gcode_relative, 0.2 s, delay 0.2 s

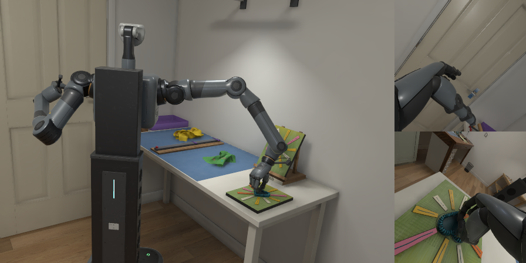R -68 -658 28, -1 -1 -100, -63 78 0, 0, tips 17 39 107, 24 49 108, 6 44 65, -13 42 58. L 364 420 382, 91 -40 -12, -41 -90 -11, 96, tips 17 13 122, 29 -106 123, 6 -107 125, -18 -107 121. Camera -1472 -353 683, 96 0 -27, 3 -100 8

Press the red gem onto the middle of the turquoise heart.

T1 G91 G1 X32.6 Y30.0 Z12.5 A-6.8 B2.1 C3.1 S12.9
T1 M100 (thumb) -0.7 -1.0 -0.2
T1 M100 (middle) 0.0 -1.2 2.9
T1 M100 (ring) 0.2 -1.0 3.8
T2 G91 G1 X-0.6 Y1.0 Z-0.2 A0.0 B0.0 C0.1 S96.0
